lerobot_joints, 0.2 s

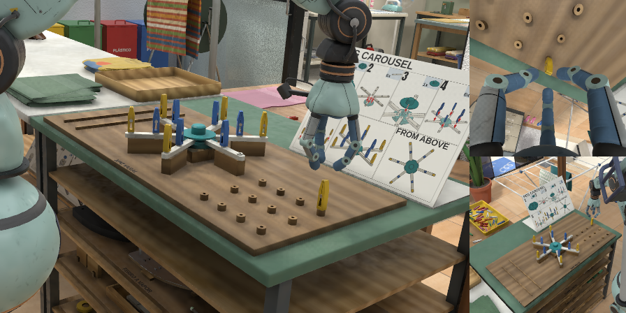R joints 26 34 87 4 53 -28, 492 -248 962, 0 0 -100, 100 -2 0, 31, tips 0 -23 146, 21 11 146, -20 12 147. Torso joints 285. Base. Camera -295 -907 1302, 62 71 -32, 77 -63 8
{"j1.pos": 26.4, "j2.pos": 34.0, "j3.pos": 86.5, "j4.pos": 4.3, "j5.pos": 52.9, "j6.pos": -27.5, "grip.pos": 22, "thumb_x.pos": 0.0, "thumb_y.pos": -23.1, "thumb_z.pos": 146.2, "index_x.pos": 20.5, "index_y.pos": 11.4, "index_z.pos": 146.2, "middle_x.pos": -20.3, "middle_y.pos": 11.8, "middle_z.pos": 147.0, "t1.pos": 285.1, "forward.pos": 0.0, "left.pos": 0.0, "turn_left.pos": 0.0}

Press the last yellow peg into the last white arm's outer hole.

{"j1.pos": 26.4, "j2.pos": 35.1, "j3.pos": 86.8, "j4.pos": 4.0, "j5.pos": 51.0, "j6.pos": -28.3, "grip.pos": 21, "thumb_x.pos": 0.0, "thumb_y.pos": -23.2, "thumb_z.pos": 146.2, "index_x.pos": 20.6, "index_y.pos": 11.5, "index_z.pos": 146.2, "middle_x.pos": -20.2, "middle_y.pos": 11.8, "middle_z.pos": 147.0, "t1.pos": 285.1, "forward.pos": 0.0, "left.pos": 0.0, "turn_left.pos": 0.0}
